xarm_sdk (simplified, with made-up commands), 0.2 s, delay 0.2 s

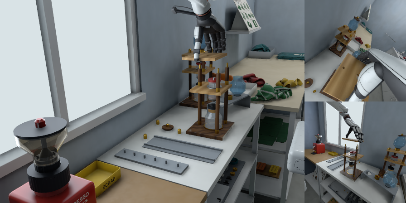R 592 -140 372, 0 1 -100, 0 -100 -1, 136, tips 22 -30 167, 30 157 173, 6 156 175, -18 155 170, -39 147 146. Base. Camera 121 1099 593, 50 -81 -31, -86 -51 -5
arm.set_servo_cartesian([592.0, -139.8, 371.9, -179.6, -0.1, -0.2])
arm.set_gripper_position(850)
arm.move_thumb(21.9, -30.2, 167.4)
arm.move_index(30.1, 156.9, 172.9)
arm.move_middle(5.8, 156.0, 174.5)
arm.move_ring(-17.8, 155.4, 169.9)
arm.move_little(-39.5, 146.9, 145.9)
base.move(0.0, 0.0, 0.0)

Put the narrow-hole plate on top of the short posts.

arm.set_servo_cartesian([572.9, -172.7, 344.2, -180.2, 0.0, -0.4])
arm.move_thumb(17.3, -17.1, 170.7)
arm.move_index(30.0, 137.8, 178.9)
arm.move_middle(6.2, 148.4, 176.1)
arm.move_ring(-17.5, 146.1, 172.5)
arm.move_little(-39.3, 147.1, 146.2)
